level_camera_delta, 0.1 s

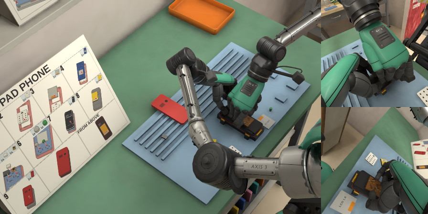R 232 1142 875, 0 100 0, -65 0 -76, 17, tips 17 24 107, 17 68 108, 6 44 70, -10 40 62, -21 39 56. L 189 1128 912, 25 90 -36, -82 0 -57, 7, tips 16 -31 124, 15 -62 125, 6 -44 74, -10 -40 66, -22 -39 59. Base. Camera 1180, -1 78 63, 100 1 0

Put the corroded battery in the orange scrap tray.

R500492500500500500485t500505498i501492497m500500497r500500497l501501498 L501506499500500500501t494499500i499498500m500500500r500500500l500500500 B500500500
